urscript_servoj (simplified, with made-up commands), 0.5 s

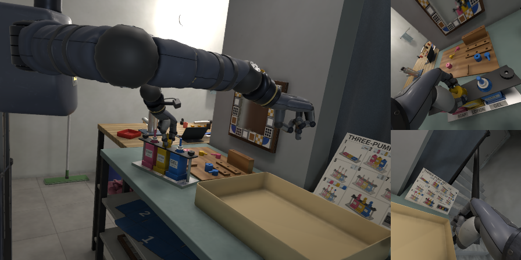R joints 93 62 -96 96 41 -41 60, 685 -331 298, 43 1 -90, 90 -1 43, 0, tips 21 44 80, 18 47 124, 6 44 75, -10 40 66, -22 39 60. L joints 100 25 -123 122 59 -91 146, 447 142 132, 0 0 -100, -72 -69 0, 21, tips 29 -28 123, 22 -67 125, 5 -62 124, -10 -40 59, -21 -40 54. Torso joints 787. Base. Camera 211 -1005 456, 28 93 -22, 96 -26 12
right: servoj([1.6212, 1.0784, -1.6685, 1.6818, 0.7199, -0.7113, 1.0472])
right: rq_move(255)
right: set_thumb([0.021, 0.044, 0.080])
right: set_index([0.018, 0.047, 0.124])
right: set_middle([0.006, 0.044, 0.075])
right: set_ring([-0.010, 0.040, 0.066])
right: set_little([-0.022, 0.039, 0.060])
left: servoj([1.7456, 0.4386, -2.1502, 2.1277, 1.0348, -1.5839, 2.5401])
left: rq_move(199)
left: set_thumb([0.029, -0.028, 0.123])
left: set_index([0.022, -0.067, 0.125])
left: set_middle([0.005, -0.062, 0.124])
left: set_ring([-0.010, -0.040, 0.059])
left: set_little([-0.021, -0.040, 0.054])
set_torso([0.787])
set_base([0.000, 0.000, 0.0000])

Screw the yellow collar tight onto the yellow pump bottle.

right: servoj([1.6227, 1.0790, -1.6706, 1.6737, 0.7281, -0.7045, 1.0394])
right: set_index([0.018, 0.048, 0.125])
right: set_little([-0.023, 0.038, 0.060])
left: servoj([1.7187, 0.7851, -2.1900, 2.2577, 0.5832, -1.0415, 1.6506])
left: rq_move(255)
left: set_thumb([0.019, -0.049, 0.116])
left: set_index([0.022, -0.052, 0.121])
left: set_middle([0.005, -0.056, 0.121])
left: set_ring([-0.011, -0.042, 0.057])
left: set_little([-0.021, -0.041, 0.051])
